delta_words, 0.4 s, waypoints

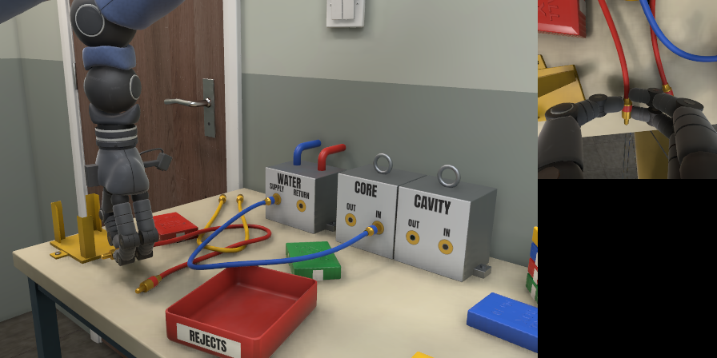R -225 333 767, 0 100 1, 57 1 -82, 6, tips 0 -16 157, 15 11 160, -15 15 160. Camera 362, 0 26 97, 100 0 0

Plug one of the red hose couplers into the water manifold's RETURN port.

R right 50 up 100 away 17 cw 26 close 6t500523485i500480488m500480489
